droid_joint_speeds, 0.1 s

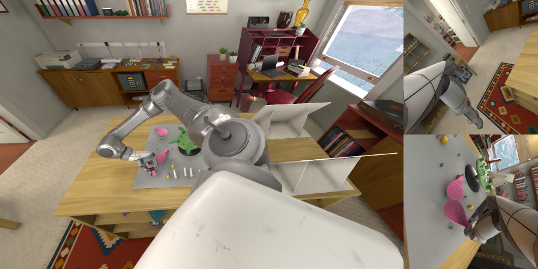R joints 68 50 -96 77 -82 101 -35, 474 -288 67, -45 24 -86, -44 -90 -3, 0, tips 17 40 133, 18 64 135, 7 47 73, -11 44 65. L joints 78 65 -45 129 73 -99 76, 588 193 482, 0 0 -100, -100 0 0, 104, tips 9 10 133, 25 -112 135, 6 -113 135, -11 -113 131. Torso joints 837. Base. Head -65 45. Camera 92 -73 698, 30 -64 -71, -90 -43 0

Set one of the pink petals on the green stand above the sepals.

[0.21, 0.62, -0.01, 0.80, -0.46, -0.22, 0.04, 1.00, 0.000, 0.000, 0.000, 0.000, 0.000, 0.000, 0.000, 0.000, -0.009, 0.000, 0.002, -0.010, 0.00, 0.00, 0.00, -0.01, 0.00, 0.00, -0.01, 0.00, 0.000, 0.000, 0.000, 0.000, 0.000, 0.000, 0.000, 0.000, 0.000, 0.000, 0.000, 0.000, -0.001, 0.000, 0.000, 0.00, 0.00, 0.00]
